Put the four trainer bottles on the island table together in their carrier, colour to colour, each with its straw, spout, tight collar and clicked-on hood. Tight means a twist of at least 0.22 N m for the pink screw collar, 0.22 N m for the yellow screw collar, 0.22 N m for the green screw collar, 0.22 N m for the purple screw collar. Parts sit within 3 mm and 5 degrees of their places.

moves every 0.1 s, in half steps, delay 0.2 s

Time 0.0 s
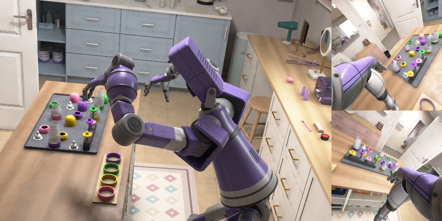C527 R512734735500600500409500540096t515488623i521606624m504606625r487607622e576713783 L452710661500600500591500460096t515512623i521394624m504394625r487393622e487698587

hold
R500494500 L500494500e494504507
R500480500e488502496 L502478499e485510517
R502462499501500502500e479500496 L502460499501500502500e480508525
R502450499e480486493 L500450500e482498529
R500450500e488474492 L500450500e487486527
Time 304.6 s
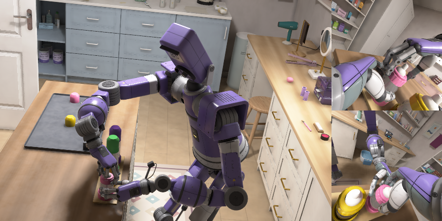C527 R469765605500600500590499456057t515511624i524583626m506583625r490540566e463713680 L470776604418531548551500586049t515486624i524423625m507422625r490457556e596770597

R501498502501464502500
hold
R498500501
hold
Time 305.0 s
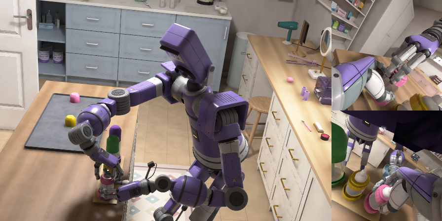C527 R469765605501600499600499497057t515511624i524583626m506583625r490540566e472712669 L470776604418531548551500586049t515486624i524423625m507422625r490457556e596770597

Rt500505500i500495500m500495500 Lt504463489m499518495
R500500500501504502500
R498500501500506500500t500505500m500495500
R498500501500506500500t500499500i500495500m500495500
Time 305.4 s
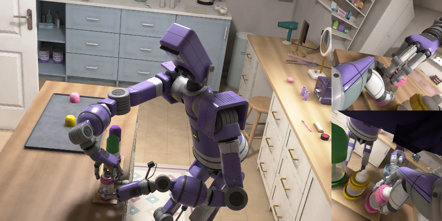C527 R469765605500600500600500496053t515512624i524581626m506581625r490540566e471712669 L470776604418531548551500586049t515486624i524423625m506422625r490457556e596770597

R500502500500526500500t501503500i500498500m500498500
R500502500500562500500t501512499i499495499m500495499r500500498e444502575
R496500502500588500500t502521497i499493499m500493498r500500497
R497500503500602500500t502521496i499491498m500491497
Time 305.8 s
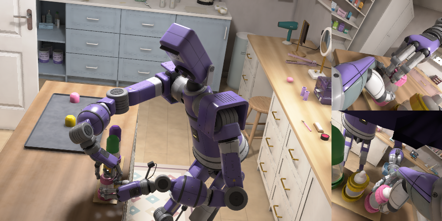C527 R469765605499600500598501481050t514513624i524578626m506577626r490540566e465713677 L470776604418531548551500586049t516486624i524422625m506422625r490457556e596770597

R501500502499606498500t502521496i499488498m500489497r500500497e453482602
R502500499497596499500r500500497e470458573
R500500500497590499500e481440549
R500500500497578499500t503521496r500500497
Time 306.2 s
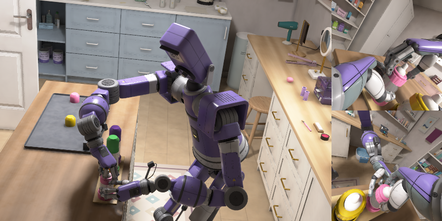C527 R468765605499600501559502419047t514516624i524578625m506577625r490540562e456708696 L470776604418531548551500586049t516486624i524422625m506422625r490457556e596770597

R501500502497572499500
R503500501499568498500e502470504
R503502501499574498500r500501498e499516498
R502502499500584500500e500554489
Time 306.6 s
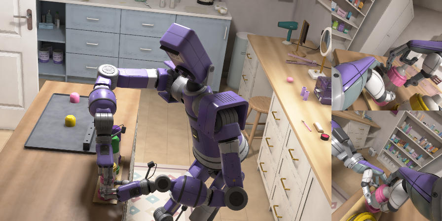C527 R468765605499600501505501400047t514516624i524578625m507577625r490540559e455697700 L470776604418531548551500586049t516486624i524423625m506422625r490457556e596770597

R500500500500596500500
R501500497498608501500r500501498
R501502497498610501500
R502502499500612500500
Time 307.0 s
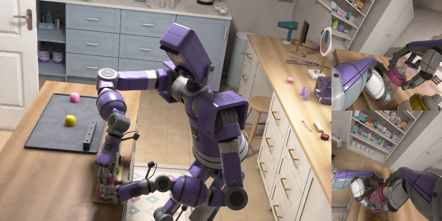C527 R469765605500600500436500423047t514516624i524578625m506577625r490542557e456705694 L470776604418531548551500586049t516486624i524422625m506422625r490457556e596770597

R500502500502610499500e546506412
R500502500503612501500
R502500499503602501500e556514421
R503500501502562499500 Lt501464490i498519496
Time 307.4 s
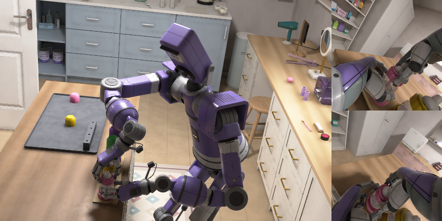C527 R468765605501600499401500485047t514515624i524577625m506577625r490542556e465708676 L470776604418531548551500586049t516486624i524422625m506422625r490457556e596770597

hold
Rt505521497r500501500
hold
Rt503515498i499492499m500493499
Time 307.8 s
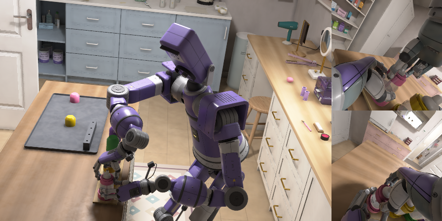C527 R468765605500600499402500522047t514515624i524577625m506577625r490542556e470709670 L470776604418531548551500586049t516486624i524422625m506422625r490457556e596770597

R502500499500496500500t500505500i500498500m500498500r500499500
R500500500500492500500t499500500i500501500m500501500
R500500500500490500500t499499500i500501500m500502500
R500500500500482500500t499499500i500502500m500502500
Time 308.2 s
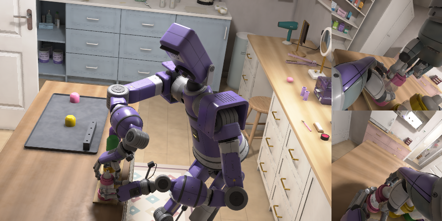C527 R469765605500600500402500520049t515514625i524578625m506577625r490543556e469709671 L470776604418531548551500586049t516486624i524422625m506422625r490457556e596770597

R499500498502446499500t499498500i500502500m500502500
R500500500502410499500t499496500i500503500m500503500e455478564
R499500503500394500500
R499500503499392498500t500499500m500502500r500499503e454484588
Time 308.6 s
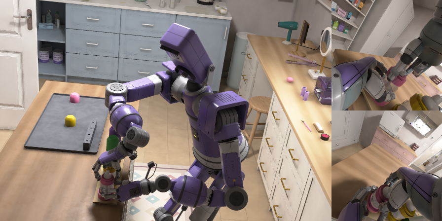C527 R469765605500600500400500490053t514512625i524580625m506580625r490542556e464706678 L470776604418531548551500586049t516486624i524422625m506422625r490457556e596770597

R500500500499392498500t501500500r500499505
R500500500499394498500t501501500r500499508
R501500502499402498500r500499506e481492558
R498500501499410498500r500499505e489478537
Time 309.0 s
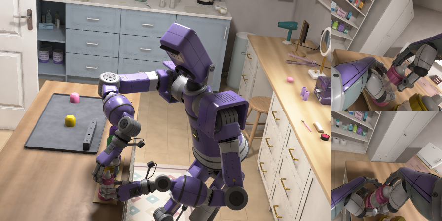C527 R469765605500600501439500421057t514510625i524582625m506582625r490541559e456705696 L470776604418531548551500586049t515486624i524422625m506422625r490457556e596770597

R497498499499416498500
R497498499499420498500
R497500499499424498500
R497500499499424498500e505532485
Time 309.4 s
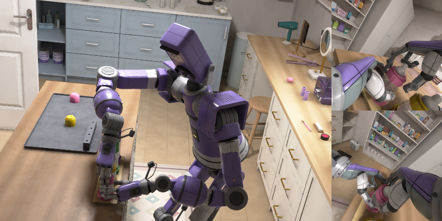C527 R469765605499600501500501400057t515510625i524582625m506582625r490540565e454703701 L470776604418531548551500586049t515486624i524422625m506422625r490457556e596770597

R500500500499420498500
R502498499498416501500
R502502499500408500500
R499502498500398500500e543514404
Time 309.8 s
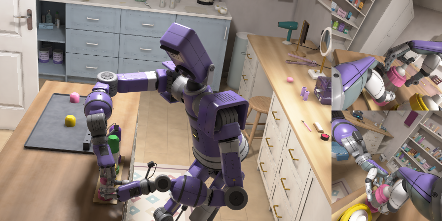C527 R469765605500600500555500417057t515510625i524582625m506582625r490540566e456711695 L470776604418531548551500586049t515486624i524422625m506422625r490457556e596770597

R499502498500398500500
R499500498501404502500
R502498499501432502500
R503498501501470502500
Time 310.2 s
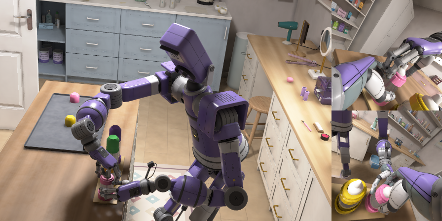C527 R468765605501600499597499475057t515511625i524582625m506582625r490540566e468713673 L470776604418531548551500586049t515486624i524422625m506422625r490457556e596770597

R499500503502492504500
hold
Ri500499500
R499500498501502502500t500505500i500495500m500495500
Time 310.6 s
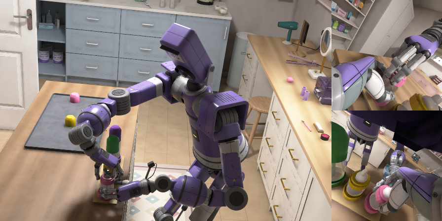C527 R469765605500600499600499497057t515511625i524582625m506582625r490540566e472712668 L470776604418531548551500586049t515486624i524422625m506422625r490457556e596770597

R498500501500506500500
R498500501500506500500i500495500m500495500
R500500500500506500500t501500500i499500500m500499500
R499500498500530500500t501508499i499496500m500497499r500501499
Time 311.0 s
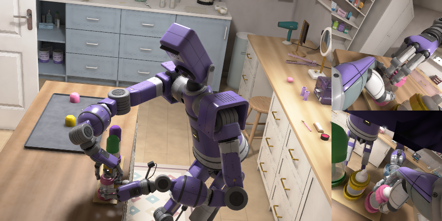C527 R469765605500600500600500494050t514513625i524579625m506579625r490540566e471712669 L470776604418531548551500586049t515486624i524422625m506422625r490457556e596770597

R500502500500566500500t502516497i499493499m500493498r500500497e440502581
R499500503500590500500t502521497i499490499m500491498
R499500503499602498500i499489498r500500497
R500500500499604498500t502520497i499488498m500489498r500500497e457480596
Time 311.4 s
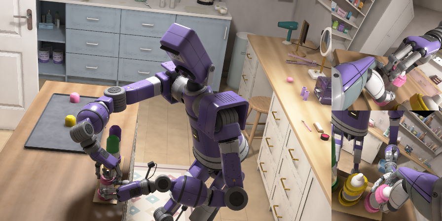C527 R468765605499600500593501462048t514515624i524578625m506578625r490540564e461713683 L470776604418531548551500586049t515486624i524422625m506422625r490457556e596770597

R500500500497594499500e471456571
R500500500497582499500t502520496r500500497
R500500500497578499500e494434526
R501500502499574498500r500501497
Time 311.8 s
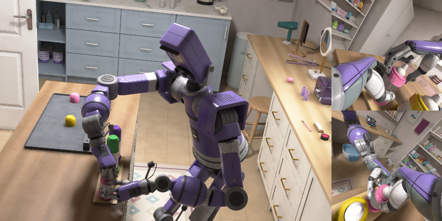C527 R468765605499600501539501408047t514515624i524578625m507577625r490540560e455705698 L470776604418531548551500586049t515486624i524422625m506422625r490457556e596770597

R503500501499568498500e503466501
R503502501500572500500e498518501
R502502499500586500500r500501499e499558492
R500502500500598500500
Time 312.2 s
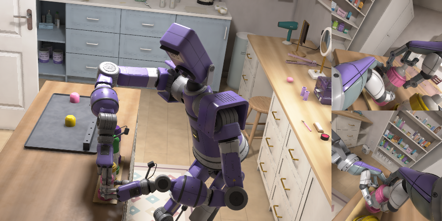C527 R469765605500600500493500400047t514515624i524578625m506577625r490541557e455698700 L470776604418531548551500586049t515486624i524422625m506422625r490457556e596770597

R499500498500604500500
R501500497500610500500t504521497r499501499
R502502499500610500500
R500502500503614501500e549508408
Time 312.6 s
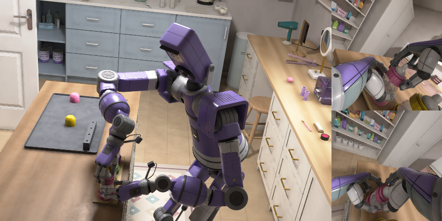C527 R468765605501600500429500430047t514515624i524577625m507577625r490542557e458706690 L470776604418531548551500586049t515486624i524422625m506422625r490457556e596770597

R502502499503610501500
R502502499503602501500e554512421
R503502501502560499500
hold
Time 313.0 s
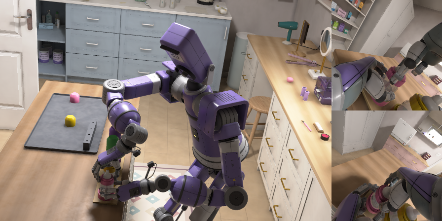C527 R468766605500600499400500505047t514515625i524577625m506576625r489543556e468708672 L470776604418531548551500586049t516486624i524422625m506422625r490457556e596770597

hold
Rt504521496m500492498
R502500499502498499500t502510499i499495500m500496499
R502500499500494500500t499500500i500501500m500500501
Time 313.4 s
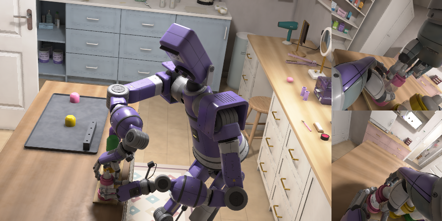C527 R468766605500600500402500522047t514515625i524577625m506576625r489543556e470709670 L470776604418531548551500586049t515486624i524422625m506422625r490457556e596770597

R502500499500490500500t500499500m500501500
R500500500499484498500t500498500i500501500m500501500
R500500500499450498500t500498500i500501500m500502500
R500500500500414500500t500497500i500503500m500503500e457482563
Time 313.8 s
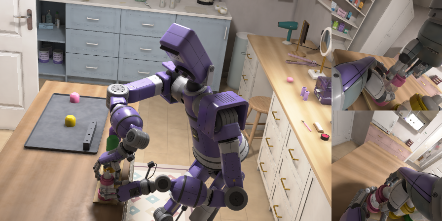C527 R469765605499600500401499516051t514513625i524579625m506578625r489543556e469708672 L470776604418531548551500586049t515486624i524422625m506422625r490457556e596770597

R498500501500398500500t500496500i500503500m500504500
R498500501500392500500t500497500e455482584
R501502502502392499500t500499500r500498505
R501500502499396498500t500501500i500501500r501499505
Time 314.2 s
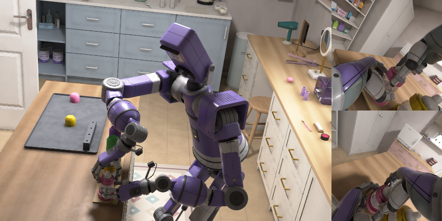C527 R469766605500600500411500455057t514510625i524582625m506582625r489543556e459705687 L470776604418531548551500586049t515486624i524422625m506422625r490457556e596770597

R498498501499402498500t501501500r501499505e478492563
R498500501499406498500t501501500r501499506e488480540
R497498499499414498500r500499505
R497498499499422498500
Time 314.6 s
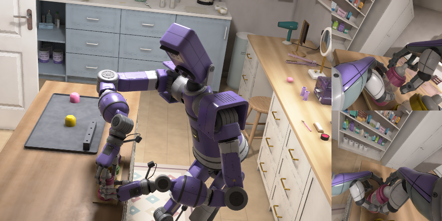C527 R469766605499600501467501406058t515510625i524583625m506583625r490541561e455702699 L470776604418531548551500586049t515486624i524422625m506422625r490457556e596770597

R496498500499426498500
R497498499497450499500t500501500r500500501
R499500498499478498500
R500502500
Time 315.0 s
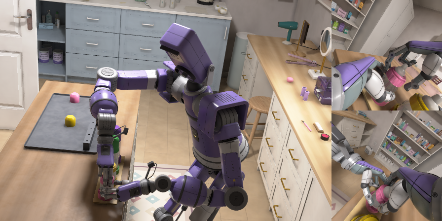C527 R469765605500600500522500403058t515510625i524583625m506583625r490540565e454706701 L470776604418531548551500586049t515486624i524422625m506422625r490457556e596770597

R500502500500500500500
R500500500
Ri500499500m500499500
R500500500500502500500t500504500i500495500m500495500
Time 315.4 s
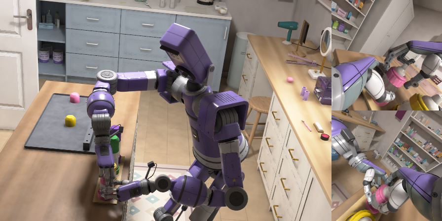C527 R469766605500600500527500404057t515511625i524583625m506583625r490540566e454706700 L470776604418531548551500586049t515486624i524422625m506422625r490457556e596770597

R500500500500504500500
R500500500500506500500t500504500i500495500m500495500
R500500500500508500500t500499500i500495500m500495500e500488500
R500500500500522500500t500502500i499499500m500499500e500476504
